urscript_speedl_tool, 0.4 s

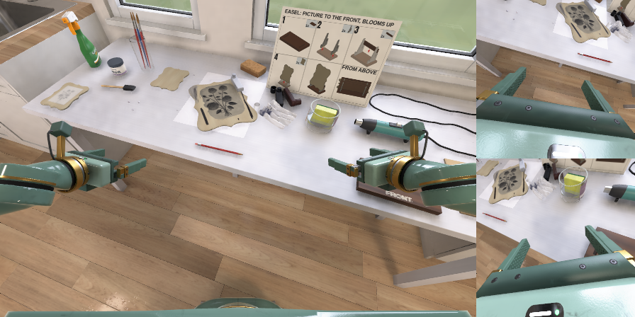R 292 433 316, -21 64 74, 96 1 27, 110. L -298 436 316, 20 65 74, 97 0 -26, 110. Base. Head 0 54. Camera 583, 0 81 59, 100 0 0

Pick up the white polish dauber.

speedl(in_tool([0.000, 0.000, 0.000, 0.00, 0.00, 0.00]), a=5) # right
rq_move(0) # right
speedl(in_tool([0.000, 0.000, 0.000, 0.00, 0.00, 0.00]), a=5) # left
rq_move(0) # left
set_base([0.103, 0.074, -0.095])
set_head([0.00, 0.00])
